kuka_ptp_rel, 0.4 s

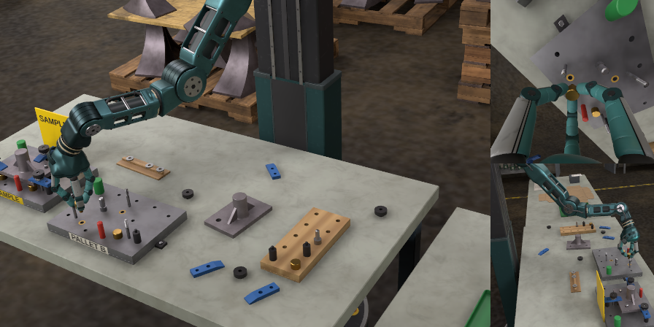R joints 20 34 62 -28 -67 -132, 562 -230 90, -1 1 -100, -44 90 1, 18, tips 0 -16 152, 15 8 152, -16 9 152. Torso joints 811. Base. Camera 1520 1020 1080, -68 -51 -52, -56 82 -8

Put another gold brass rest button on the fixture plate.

PTP_REL {A1 0.47, A2 1.27, A3 -6.01, A4 -0.85, A5 4.33, A6 2.10}
GRIP(2.8)
SET_thumb({thumb_x 0.0, thumb_y -1.7, thumb_z 1.0})
SET_index({index_x 2.1, index_y 2.0, index_z 1.3})
SET_middle({middle_x -1.8, middle_y 0.9, middle_z 1.9})
